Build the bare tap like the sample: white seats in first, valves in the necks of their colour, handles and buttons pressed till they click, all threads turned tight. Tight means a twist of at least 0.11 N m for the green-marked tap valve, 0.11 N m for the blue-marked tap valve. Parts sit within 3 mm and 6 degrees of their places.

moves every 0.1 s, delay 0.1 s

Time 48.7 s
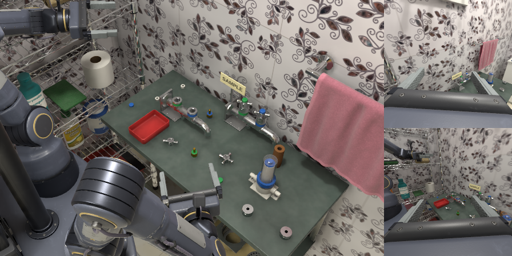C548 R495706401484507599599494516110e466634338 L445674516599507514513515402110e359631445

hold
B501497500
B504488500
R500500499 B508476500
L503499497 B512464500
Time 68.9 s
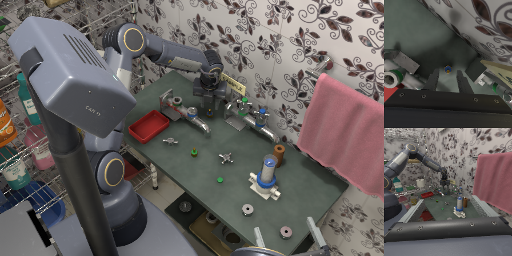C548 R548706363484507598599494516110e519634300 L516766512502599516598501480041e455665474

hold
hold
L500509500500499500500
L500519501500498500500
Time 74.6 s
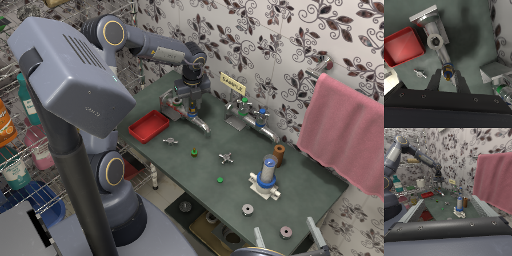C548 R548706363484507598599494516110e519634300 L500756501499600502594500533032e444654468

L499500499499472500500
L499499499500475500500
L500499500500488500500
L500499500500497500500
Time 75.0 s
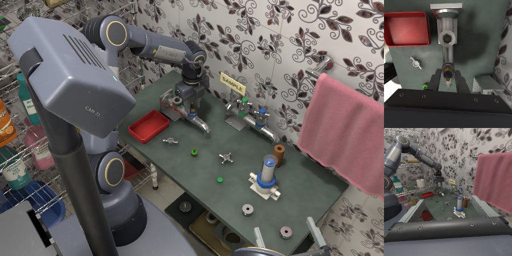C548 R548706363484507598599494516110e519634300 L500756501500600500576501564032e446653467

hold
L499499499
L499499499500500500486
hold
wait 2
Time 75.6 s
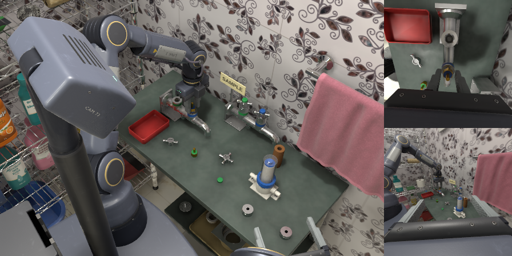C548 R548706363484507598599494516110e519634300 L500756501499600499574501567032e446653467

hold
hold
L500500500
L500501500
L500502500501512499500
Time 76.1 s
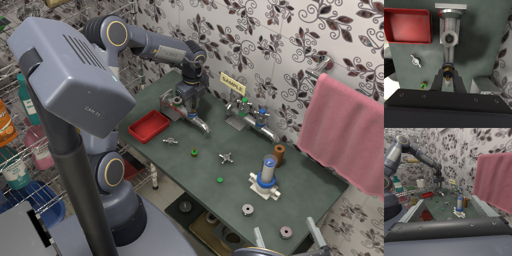C548 R548706362484507598599494516110e519634300 L500756501499600499574501567021e446653467

L500502500500533499500
L499502500500548500500
L499502500500553500500
L499502500500553500500
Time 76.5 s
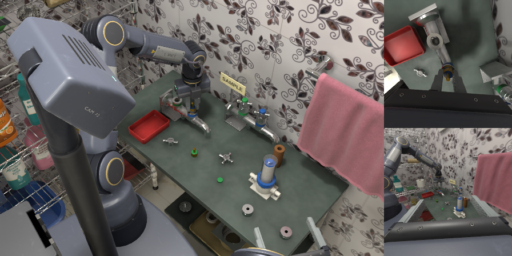C548 R548706362484507598599494516110e519634300 L500756501499600500598501522021e444655468

L500501500500553499500
L500501500500553499500
L500501500501553500500
L500501500501553500500
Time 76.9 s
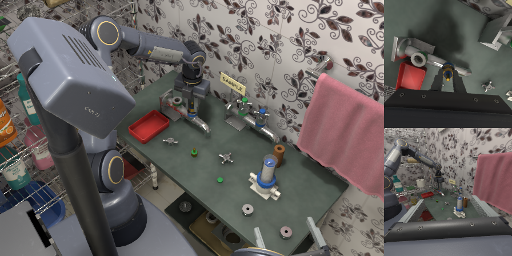C548 R548706362484507598599494516110e519634300 L500756501499600500584500446021e440657471

L500501500500554499500
L500501500500554499500
L500501499500553500500e490512509
L500501499500553500500
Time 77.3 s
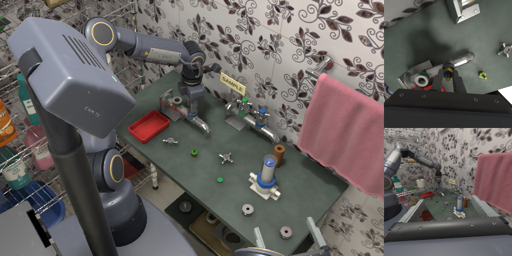C548 R548706362484507598599494516110e519634300 L500756501500600500520501402021e437661474

L500501499500553499500
L500501499500554499500
L500501499500553500500
L500501499500554500500
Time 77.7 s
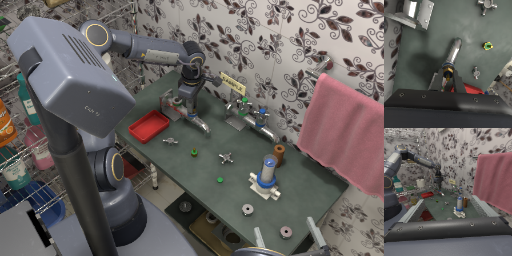C548 R548706363484507598599494516110e519634300 L500756501500600501445500417021e433665477

L500501499500554500500
L500501499500554500500
L500501499499554500500
L500501499499553500500
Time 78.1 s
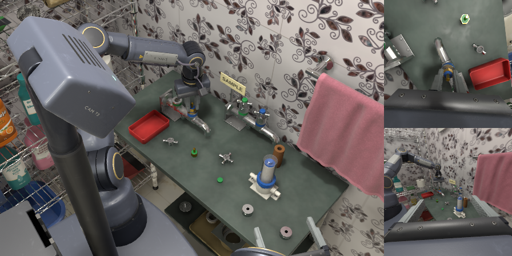C548 R548706363484507598599494516110e519634300 L500756501500600500402500481021e431670479

L500501499500552499500
L500501499500541499500
L500500499500521500500
hold
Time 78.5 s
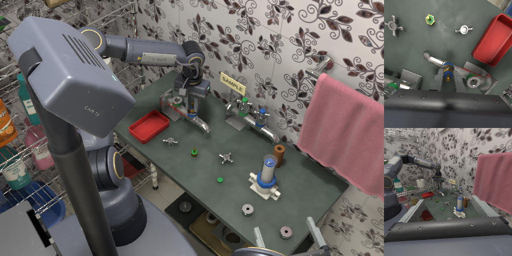C548 R548706363484507598599494516110e519634300 L500756501500600500411500546021e428674481

hold
L500500499500500500511
hold
hold
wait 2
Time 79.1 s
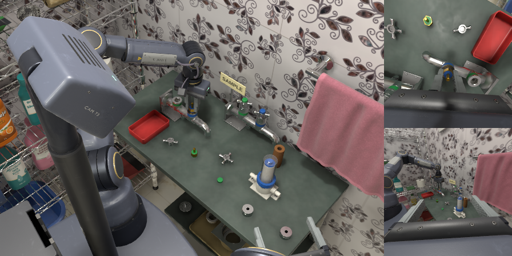C548 R548706363484507598599494516110e519634300 L500756501500600500411500546025e428674481

hold
L498499500500496500500
L499499500500478500500
L499499499500458499500
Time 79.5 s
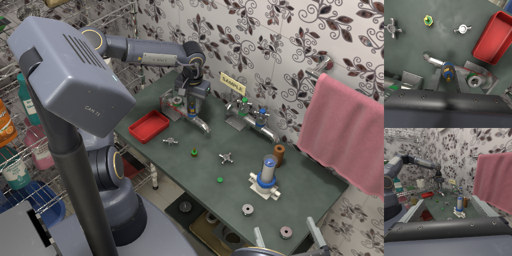C548 R548706363484507598599494516110e519634300 L500757501500600500410500544032e428674481

L500499499500449499500
L499500499500447500500
L500499500500446500500
L500499500500447500500
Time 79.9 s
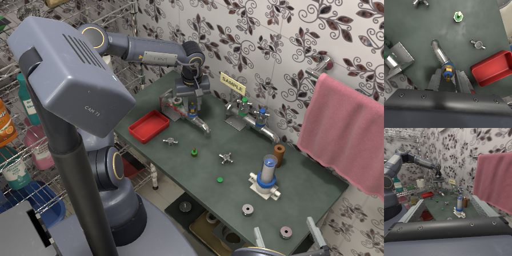C548 R548706363484507598599494516110e519634300 L500757501500600500406500467032e431668479

L500499499500445500500
L499499499500446500500
L499499499500446500500
L499499499500447500500e505494496
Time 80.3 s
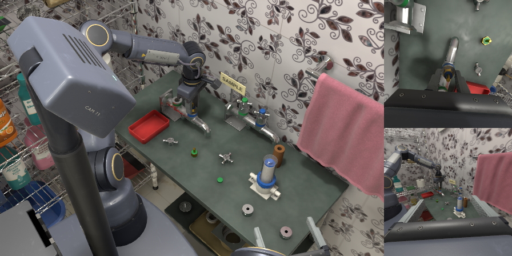C548 R548706363484507598599494516110e519634300 L500757501500600500450500413032e434665477

L499499500500446500500
L499499500500446500500
L500499499500447500500
L500500499500447500500
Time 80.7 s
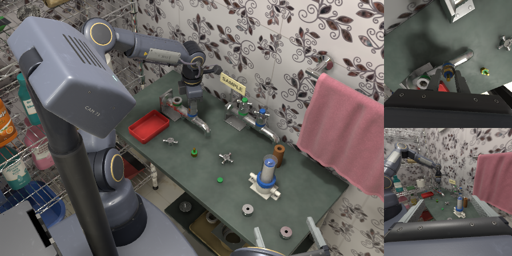C548 R548706363484507598599494516110e519634300 L500757501500600500529500404032e436662474

L499499499501447500500
L499499499501447500500
L499499499500447500500
L500499500500446500500
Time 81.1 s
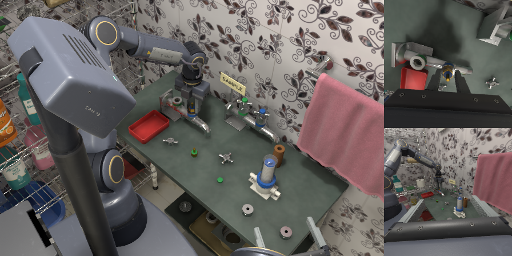C548 R548706363484507598599494516110e519634300 L500757501500600500588500453032e440658471

L500499500500447500500
L499500499500446500500
L499500499500446500500
L499499499500447500500
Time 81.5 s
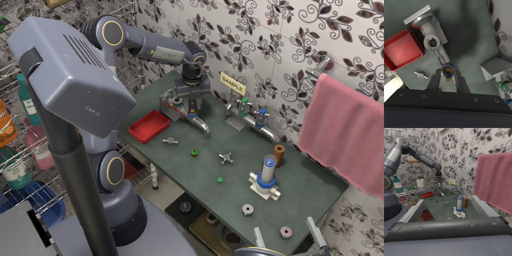C548 R548706363484507598599494516110e519634300 L500757501500600500595500532032e444655469

L500499500500447500500
L500499499500447500500
L499499499500446500500
L499499499500450500500
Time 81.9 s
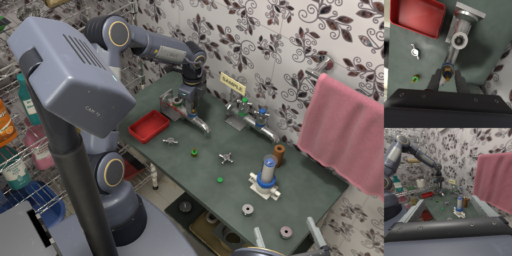C548 R548706363484507598599494516110e519634300 L500757501500600500543500590032e448652466

L499499499500468500500
hold
L499500500
hold
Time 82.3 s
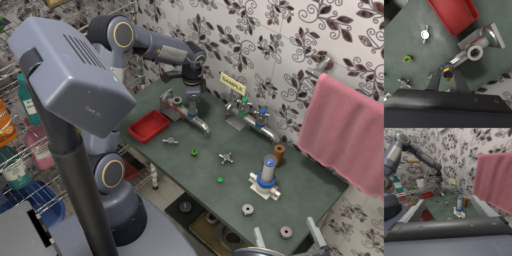C548 R548706362484507598599494516110e519634300 L500756501500600500495500600032e450651464

hold
L499499499500500500500
L499499499500500500486
hold
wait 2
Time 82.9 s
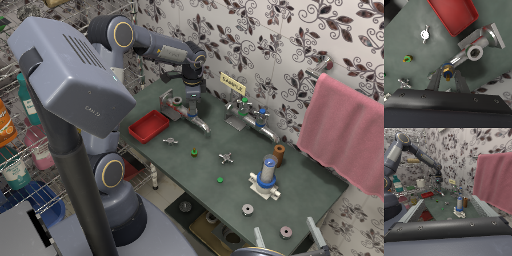C548 R548706363484507598599494516110e519634300 L500757501500600500496500600026e450651464

hold
hold
L500500499500512500500
L500500499500533500500
L499500499500547500500
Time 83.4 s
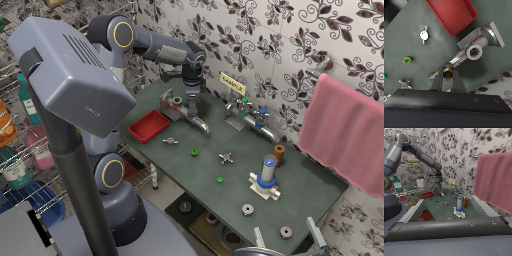C548 R548706363484507598599494516110e519634300 L500757501500600500503500600021e450651464

L499499499500552500500
L499499500500553500500
L499499500500552500500
L500499500500554500500
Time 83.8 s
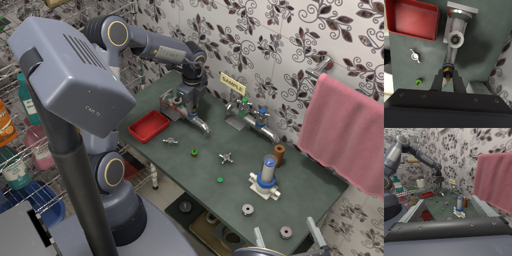C548 R548706363484507598599494516110e519634300 L500757501499600500569501572021e446653467

L500499500500553500500
L500499500500552499500
L500499500500553499500
L500499500500553500500
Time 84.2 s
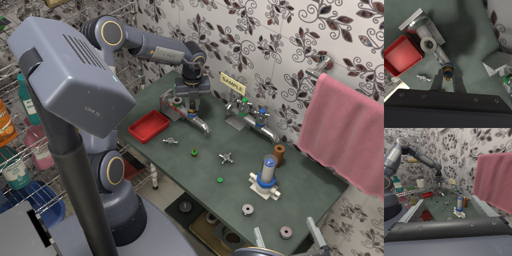C548 R548706362484507598599494516110e519634300 L500757501500600500600500500021e442656470

L500499500500552500500
L500499500500553499500
L500499500500552499500
L500499500500553500500
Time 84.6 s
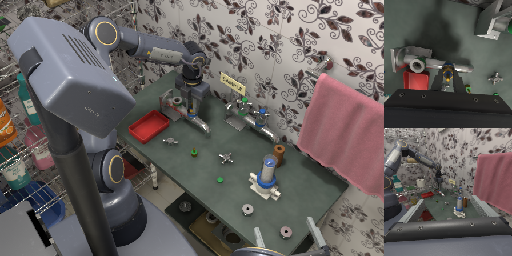C548 R548706363484507598599494516110e519634300 L500757501500600500563500423021e438660473

L500499500500554500500
L500499500500553499500
L500499499500552499500
L500499499500552499500
